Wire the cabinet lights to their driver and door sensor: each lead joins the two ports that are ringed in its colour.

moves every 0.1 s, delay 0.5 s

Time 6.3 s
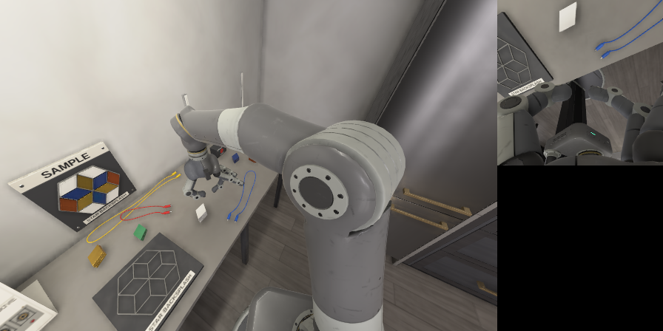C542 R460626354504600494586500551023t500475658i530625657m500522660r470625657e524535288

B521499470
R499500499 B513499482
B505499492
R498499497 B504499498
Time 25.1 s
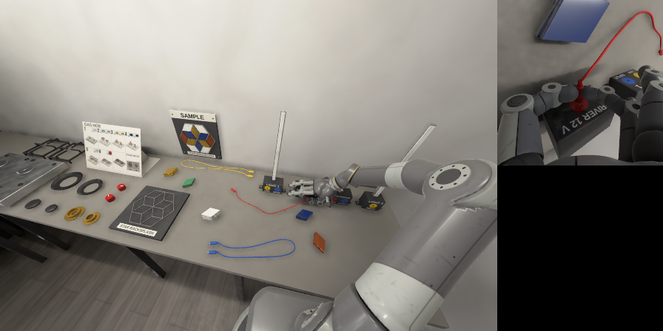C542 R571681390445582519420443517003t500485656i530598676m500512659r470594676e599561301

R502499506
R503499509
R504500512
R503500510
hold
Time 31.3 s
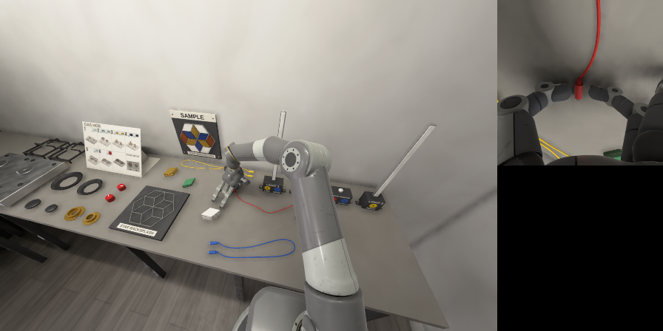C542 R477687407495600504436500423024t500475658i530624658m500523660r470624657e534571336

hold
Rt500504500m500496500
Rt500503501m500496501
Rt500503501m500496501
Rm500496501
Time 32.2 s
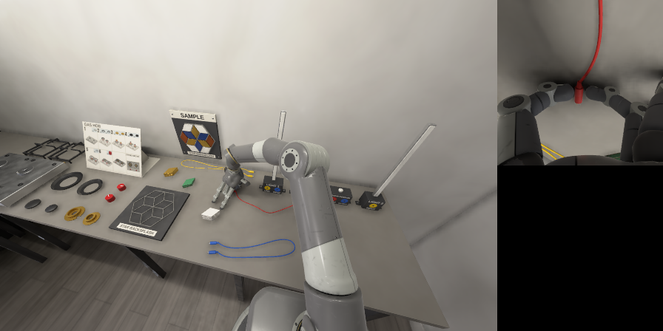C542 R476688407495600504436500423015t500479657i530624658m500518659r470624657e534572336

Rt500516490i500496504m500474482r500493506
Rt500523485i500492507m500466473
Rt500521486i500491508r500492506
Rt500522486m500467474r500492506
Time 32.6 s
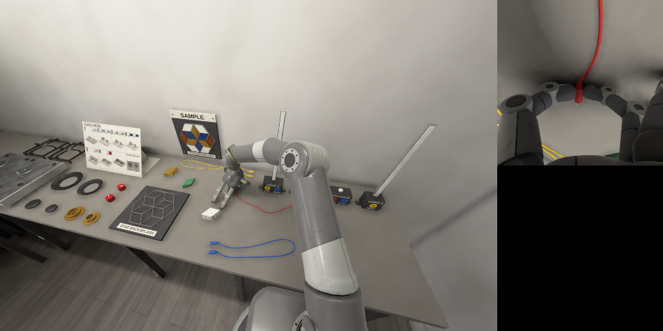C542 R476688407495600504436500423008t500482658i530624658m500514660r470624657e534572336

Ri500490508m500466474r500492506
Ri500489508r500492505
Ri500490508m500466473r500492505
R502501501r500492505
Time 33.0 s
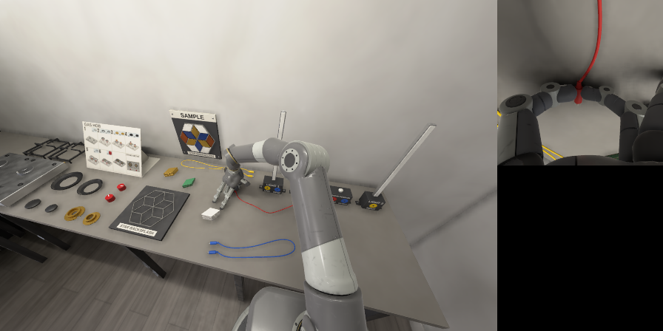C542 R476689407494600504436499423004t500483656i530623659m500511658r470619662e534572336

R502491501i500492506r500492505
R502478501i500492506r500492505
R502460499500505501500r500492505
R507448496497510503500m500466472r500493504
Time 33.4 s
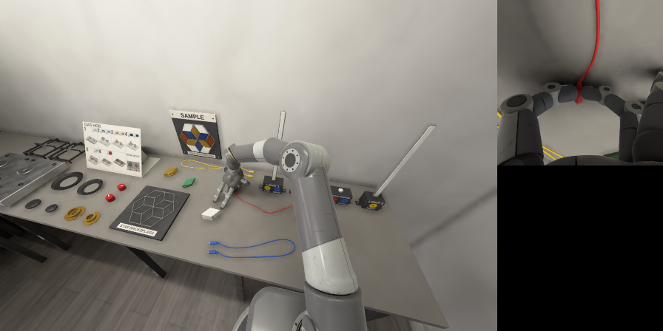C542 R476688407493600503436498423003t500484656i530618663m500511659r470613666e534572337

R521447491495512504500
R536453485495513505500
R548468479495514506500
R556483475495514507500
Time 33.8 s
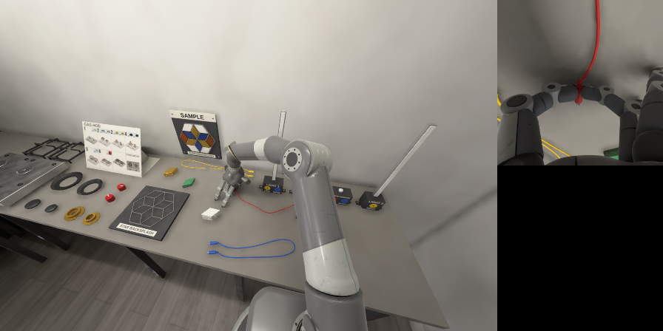C542 R477684407494600503436499423003t500484656i530610669m500511659r470605672e535570334

R560493473494513507500
R561497473495513506500
R561499474495514507500
R562500475496514507500
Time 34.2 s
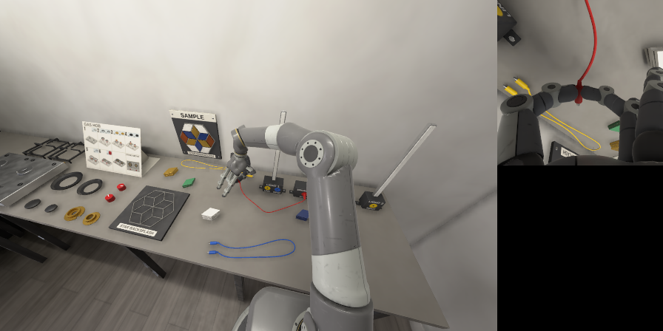C542 R486662403488599500424491436003t500484657i530608670m500511659r470598675e543557325

R564501478496513507500
R563501479496513507500
R563501482497513507500
R564501484498513507500
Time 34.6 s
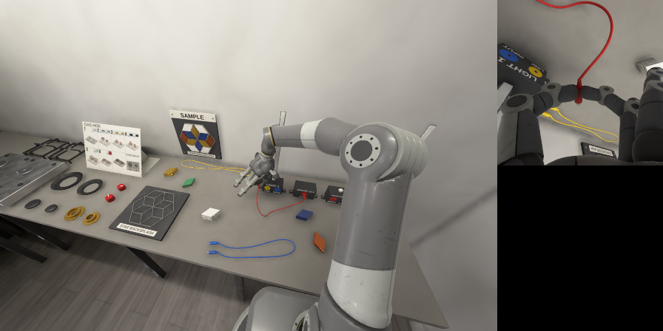C542 R511657392478598497414479453003t500484657i530608670m500511659r470598675e559547311

R565501486498514507500
R565502487498514507500
R564502488499513508500
R564503488500513507500
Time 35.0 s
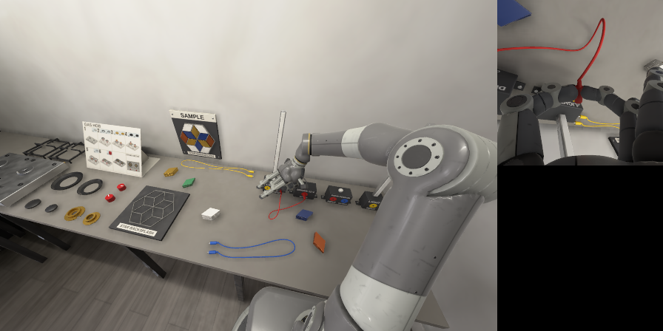C542 R538657382467594498409467474003t500484657i530608670m500511659r470598675e571542298

R564508488500513507500
R560515492501513507500
R549530499501511506500
R536541505500508504500
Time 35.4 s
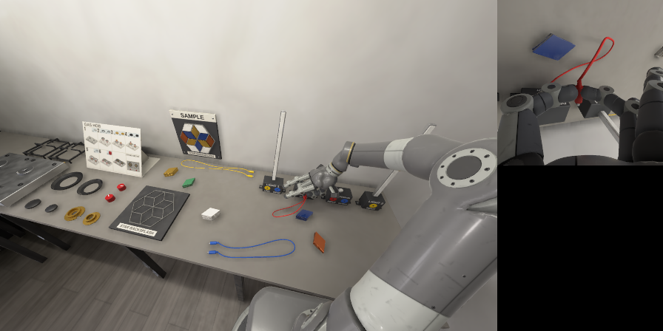C542 R567657376456590504410456494003t500484657i530608670m500511659r470598675e583543290

R520540509500505502500
R506530509
R500516505
hold
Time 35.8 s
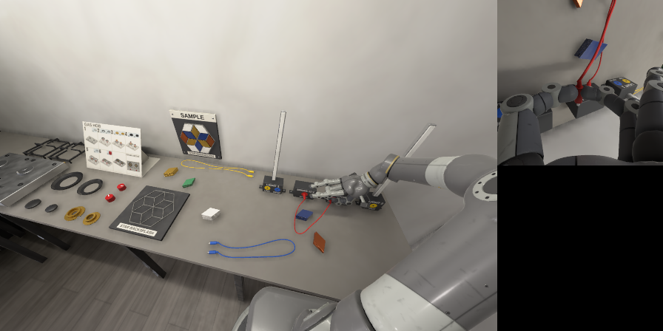C542 R595661371448584514417446511003t500484657i530608670m500511659r470598675e597550285

R499500500
hold
hold
hold
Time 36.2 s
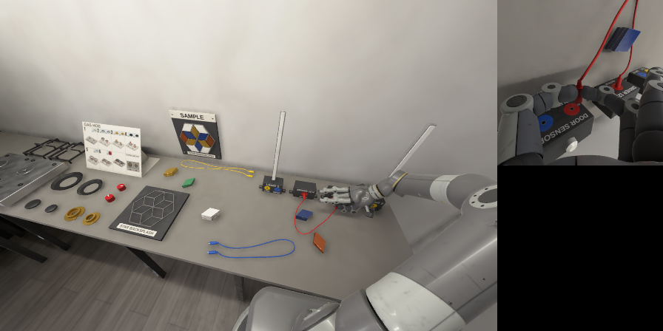C542 R605677374445581519421442518003t500484657i530608670m500511659r470598675e608562289

hold
R499500500
hold
hold
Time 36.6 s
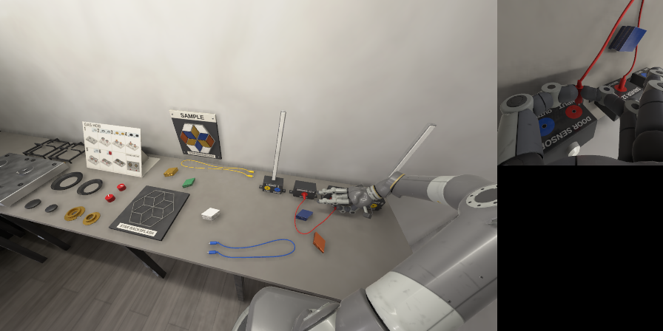C542 R605678374445582519420442518003t500484657i530608670m500511659r470598675e609563290

hold
R503504505
R505508509
R504507509
R502502508
R501499506
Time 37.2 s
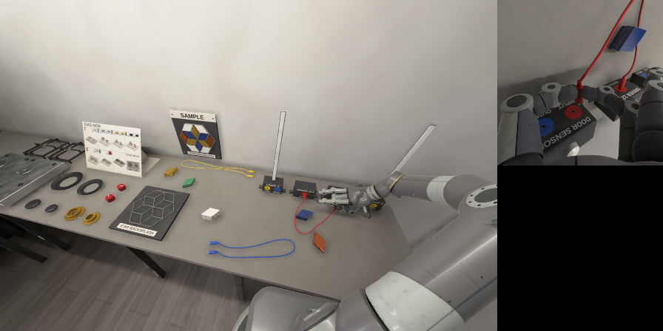C542 R605678375445582519420443518003t500484657i530608670m500511659r470598675e609562290

R502499506
R502500506
R501500506
R501500507
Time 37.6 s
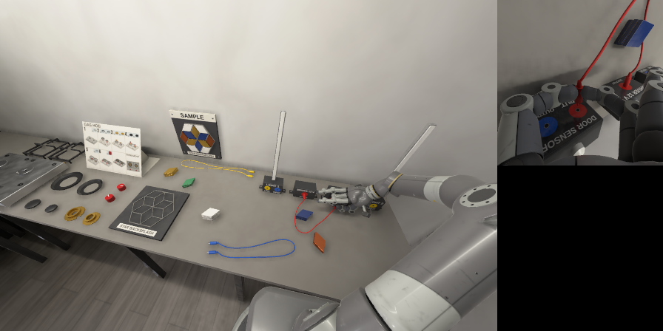C542 R606680377445582519420442518003t500484657i530608670m500511659r470598675e610566292

R502500509
R503499512t500521486m500466471r500499500
R504499512
R504499511t500522485m500466472r500499500
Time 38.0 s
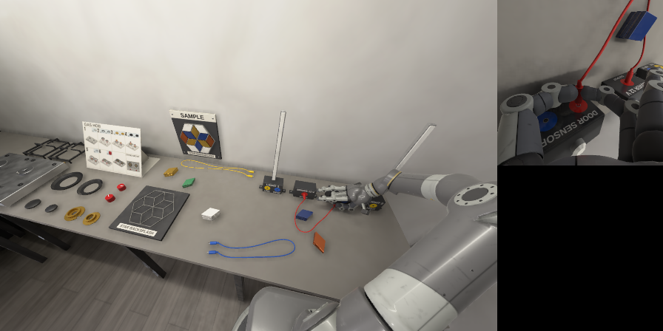C542 R607680380445582519420442518003t500484657i530608670m500511659r470598675e610567294

Rr500498501
hold
hold
R501499503
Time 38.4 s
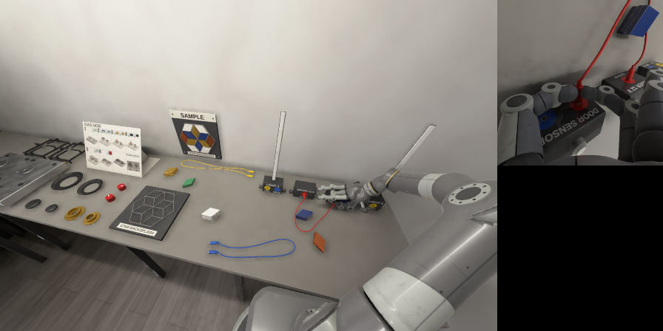C542 R607681383445582518420442518003t500484657i530608670m500511659r470598676e611569296

R500500499
R499500498e497496500
hold
hold
Rt500517489m500472480
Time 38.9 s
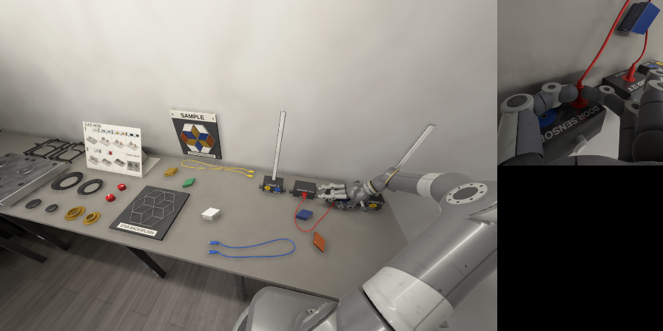C542 R607681384445582518420442518003t500485657i530608670m500511660r470595676e611569297

R500499500t500506497m500489495
Rt500499500m500500501
R500499499t500498500m500502500
R500499499t500497499m500503499
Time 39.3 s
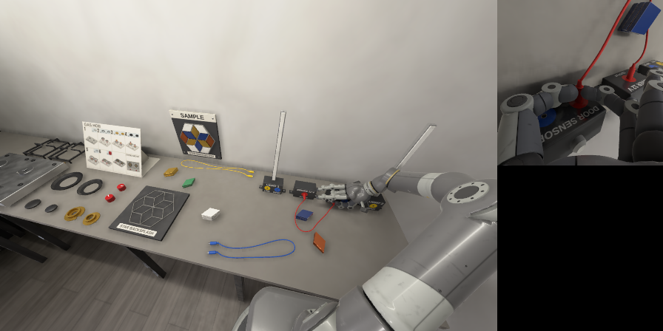C542 R607681383446582519420443518003t500485657i530608670m500511660r470595676e610568296

R501498498t500496499m500504499
R505490495t500490500i500508494m500510500r500514492
R507480491t500494501i500511491r500520488
R505466486500501499500i500509493m500506500r500521487
R498456483500503498500r500516489
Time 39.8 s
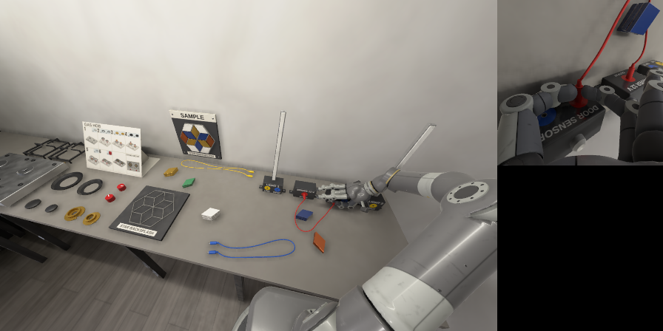C542 R607680383445582519420443518006t500483657i530608670m500512661r470595676e610568296

R477460484499510495500r500511491e472459468
R457471488497517492500i500505496r500507494e463455463
R446484492496520490500i500505496e450457475
R442493496496521490500i500505496
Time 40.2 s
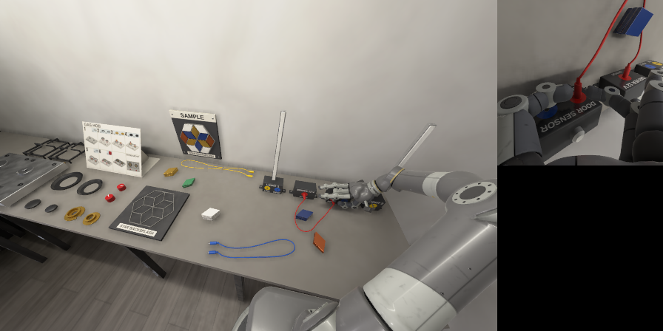C542 R609676380446582519420443518021t500476657i530612668m500520660r470605671e609565293

R443497498495520491500i500505496r500501499
R447498498495518492500i500505496
R451498499495517493500i500505496
R456498499495516494500i500505495
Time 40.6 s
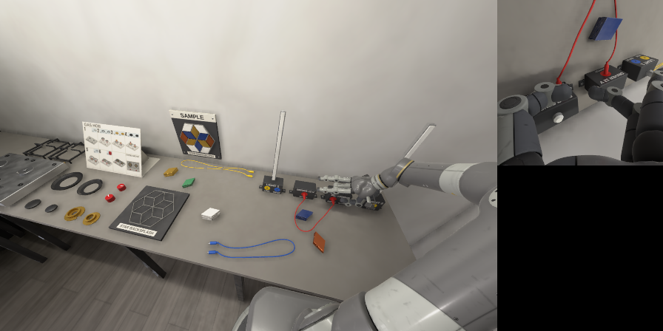C542 R600659374456586525420449531024t500475658i530615666m500522660r470622659e596548280

R458499500495515494500i500504496
R459499500494514495500i500504496
R458499500494515495500i500503497
R458499500494515495500
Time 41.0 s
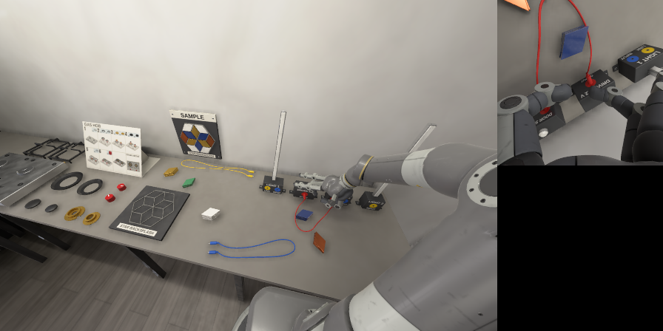C542 R576658373478593529427464558024t500475658i530619662m500522660r470624657e570533277

R455499500493516495500
R451500502492518496500i500503497
R448501507491519496500i500503497
R445505514489520496500i500503497
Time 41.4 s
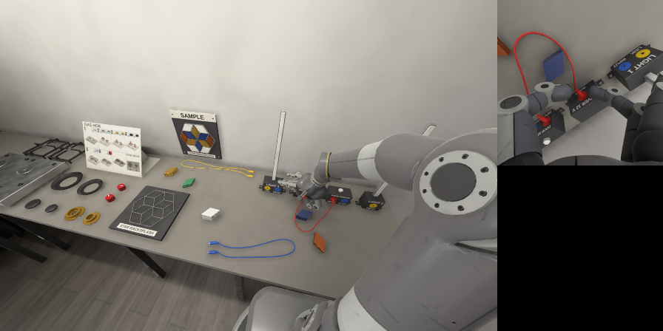C542 R557657372493597525440476576024t500475658i530620661m500522660r470624657e555530277

R446508522489521496500i500506494
R452511530490520497500
R458512533490519499500
R464513534490518500500
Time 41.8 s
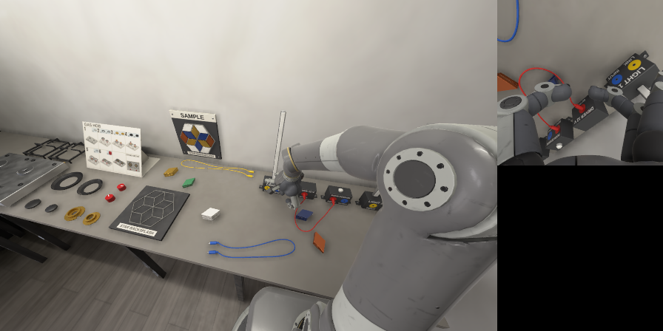C542 R537657372506599515460489591024t500475658i530619662m500522660r470624657e549531283

R466513535491517500500
R470511531493514501500
R476509524496510501500
R486505515498505501500
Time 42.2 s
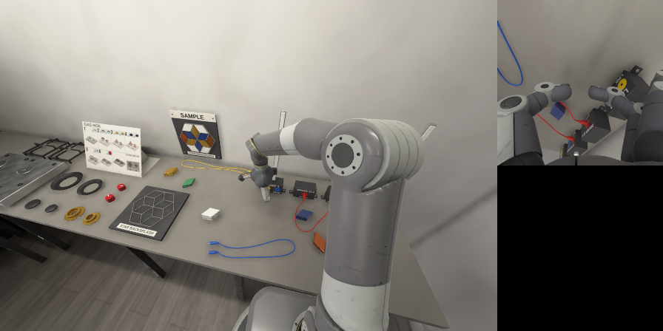C542 R514660381514599495490506599024t500475658i530618663m500522660r470624657e542542307

hold
hold
hold
hold
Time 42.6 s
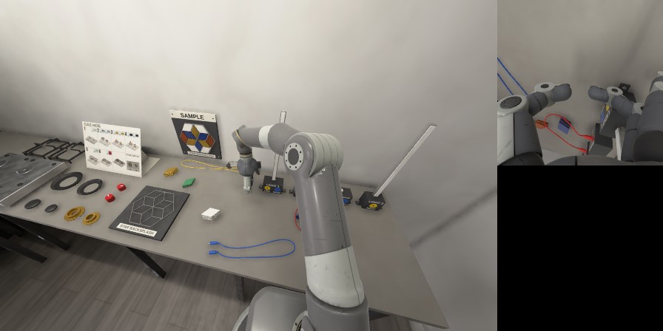C542 R499666395511597477516521596024t500475658i530619662m500522660r470624657e533562328

R502503509
R504506517
R506509522
R506510524
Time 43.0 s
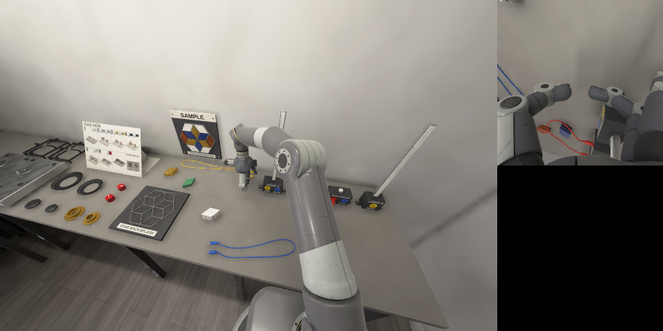C542 R495667399509596475521523595024t500475658i530619662m500522660r470624657e529568333

R506515521
R505520516
R502520509
R500517502e504508504
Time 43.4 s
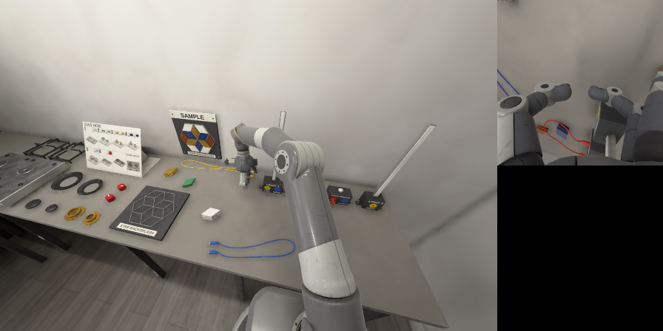C542 R496668403509596475520523595024t500475658i530619662m500522660r470624657e529571335

R498509492
R497503484
R494499479i500506495
R493499477i500504496
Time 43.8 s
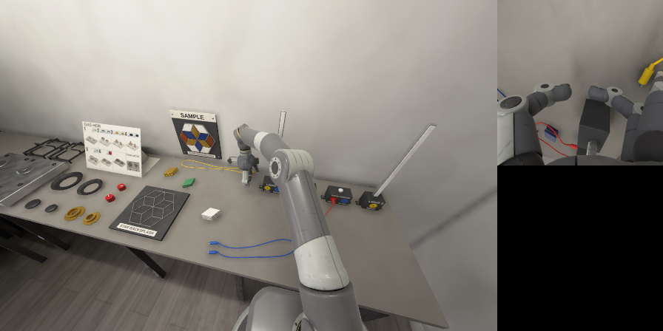C542 R498675412509596474520523595024t500475658i530619662m500522660r470624657e527582341

R493499477
R494499477i500503497
R494500477
R494500477
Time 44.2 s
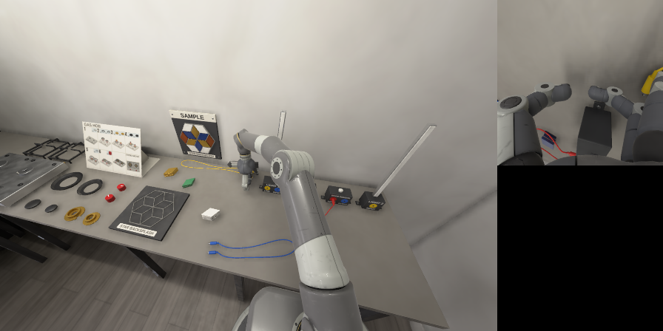C542 R497680409509596475520523595024t500475658i530619662m500522660r470624657e529581341

R494499478
R495497481
R497489489
R499480499501498500500
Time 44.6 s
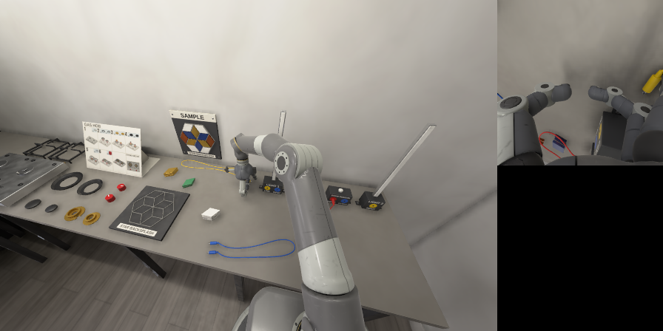C542 R494680399509596475520523595024t500475658i530623658m500522660r470624657e530572336

R500478514503487501500
R501482528506476501500
R502493537508471502500
R502501542508470503500
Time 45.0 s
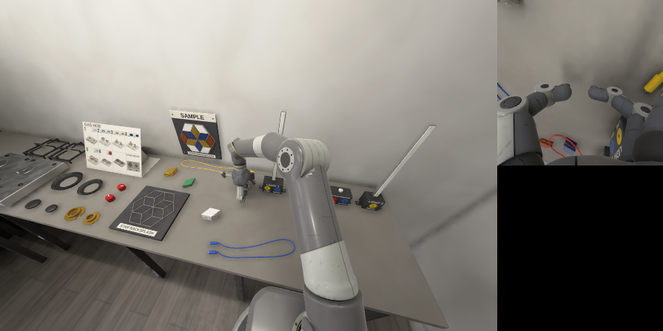C542 R492679389509597475520522595024t500475658i530625656m500522660r470624657e531566332

R503504544507470504500e507516513
R503504543507471505500e511517513
R503503537506475505500
R503502528505481504500
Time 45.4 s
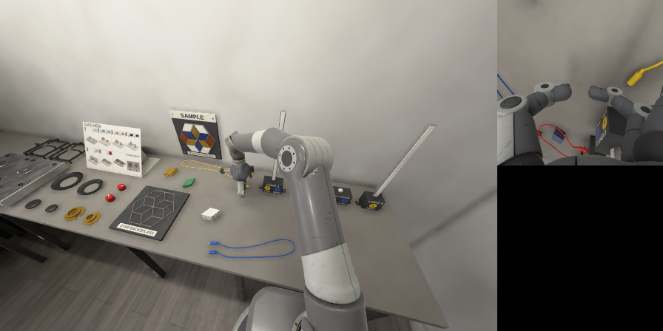C542 R492671395512598483501517598024t500475658i530625656m500522660r470624657e530563330

R501502516503489503500
hold
hold
hold
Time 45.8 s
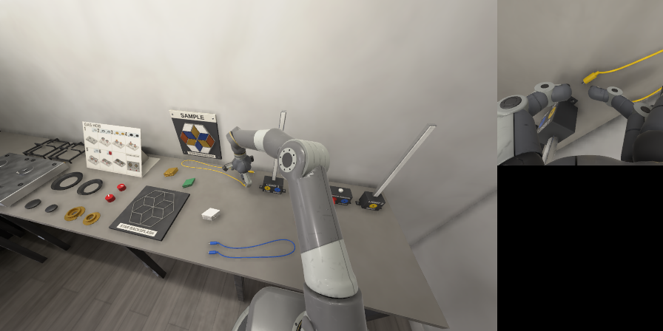C542 R492672414510599498456506590024t500475658i530625656m500522660r470624657e532570334

hold
R500507498500508500500t500496500m500504500
R500514495500516500500t500495500m500505500
R500518494500518500500
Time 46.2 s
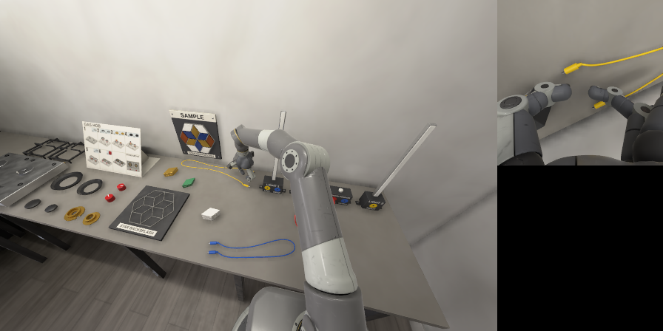C542 R493672422505600504440500580024t500475658i530625656m500522660r470624657e534573337

R501517494500518500500
R501517494500518500500
R500517495500517500500
R500520497500511500500
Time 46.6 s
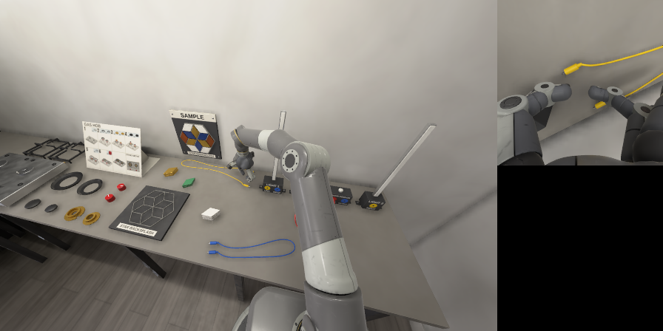C542 R493673422506600504444500583025t500475658i530625656m500523660r470624657e534573337

R500520498
R500513499
hold
Rm500501501
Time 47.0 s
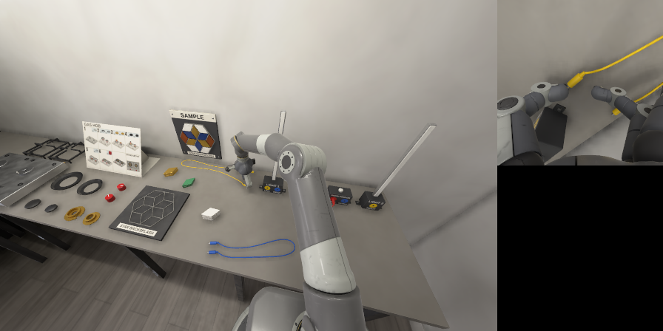C542 R493681419506600502470500595033t500471658i530625656m500527660r470624657e533575338

hold
Rt500505501m500497501
Rm500496501
hold
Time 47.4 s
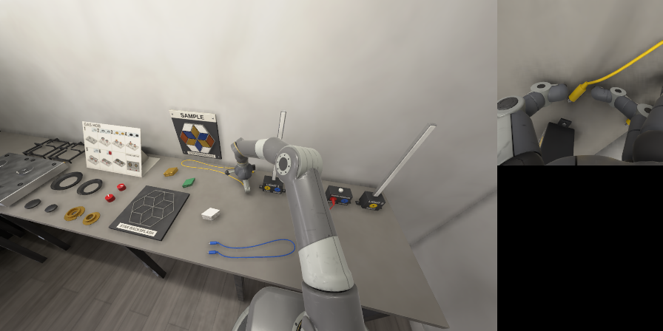C542 R493688418507600501479500598033t500471657i530625656m500527659r470624657e532577339

Rt500503501m500496501
R501502500m500496501
Rt500502500m500496500
Rt500503500m500495500
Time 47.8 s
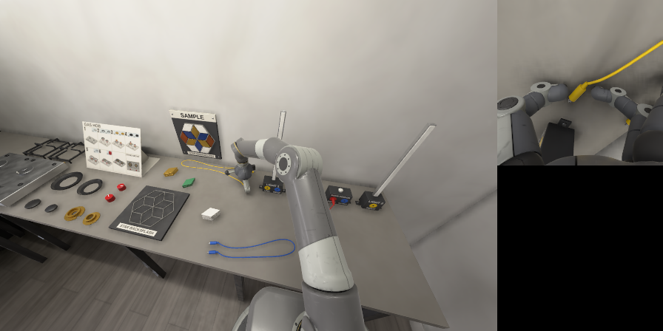C542 R493688418506600501479500598032t500471657i530625656m500527659r470624657e532577339

Rt500503500m500496500
Rt500503501m500496501
Rt500503501m500496501
Rt500504501m500499501
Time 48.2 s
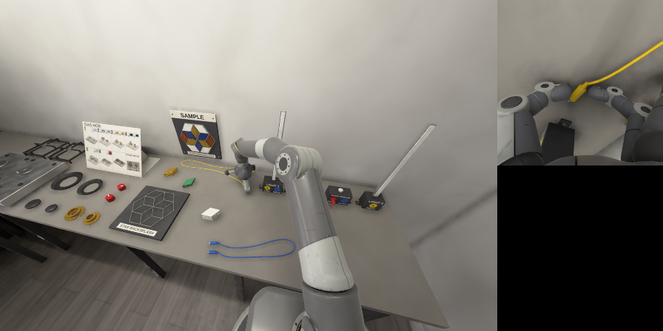C542 R493688418506600501479500598023t500476658i530625656m500522660r470624657e532577339

Rt500503498i500498501m500493497r500499501
Rt500513493i500493506m500479488r500495504
Rt500520487i500493506m500468476r500493506
Rt500522486i500492506m500467475r500492506
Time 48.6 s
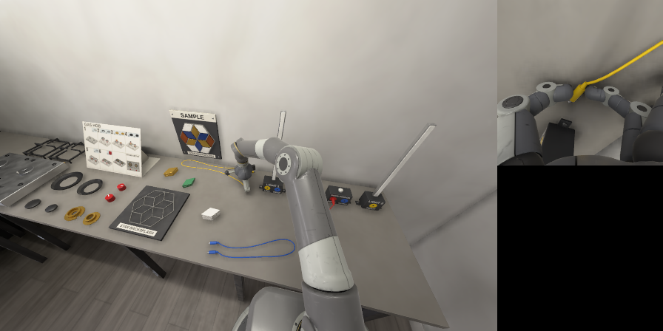C542 R493688418506600501479500598015t500478657i530625656m500517659r470624657e532577339

Rt500522486i500492506r500492506
Ri500492506m500467475r500492506
Rt500522486i500492506r500492506
Rt500523485m500466473
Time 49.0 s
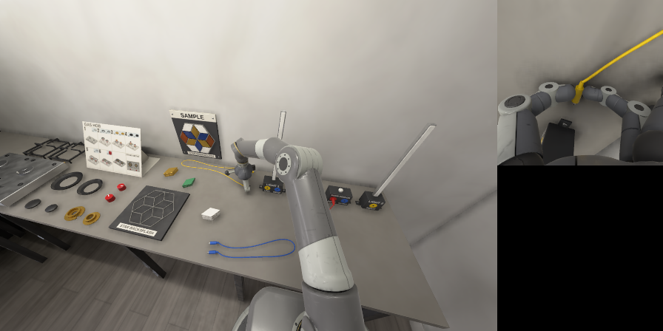C542 R493689418506600501479500598006t500482656i530623658m500512658r470623658e532577339

Ri500492506r500492505
hold
Rt500523485i500492506m500465472r500492505
hold
